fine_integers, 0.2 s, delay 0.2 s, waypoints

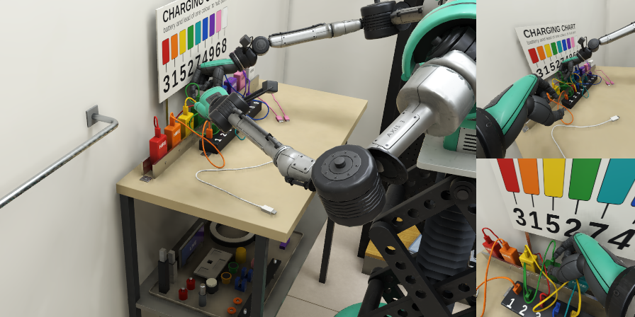R 676 -106 108, 10 60 -79, 99 6 16, 7, tips 16 31 124, 15 63 125, 6 44 72, -10 41 62, -21 40 58. L 500 102 175, 7 -60 -80, -77 48 -42, 14, tips 15 -26 124, 15 -68 125, 7 -43 74, -10 -40 66, -22 -39 59. Base. Camera 23 1179 744, 33 -80 -50, -92 -40 4
67566,-10582,10822,-17891,-19983,-7681,713,1554,3121,12425,1540,6307,12532,608,4362,7208,-974,4051,6220,-2090,3972,5772,50040,10197,17522,12207,-25136,8771,1410,1467,-2629,12425,1543,-6758,12539,659,-4321,7397,-971,-4017,6601,-2157,-3898,5927,0,0,0

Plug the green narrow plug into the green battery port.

67655,-10383,11075,-18197,-19507,-7303,1213,1454,2821,12425,1540,6507,12532,608,4362,7408,-989,4028,6361,-2090,3872,6172,50090,10160,17483,12207,-25134,8771,1329,1484,-2673,12422,1533,-6776,12538,651,-4324,7313,-978,-4118,6545,-2106,-3980,5878,6,-18,2
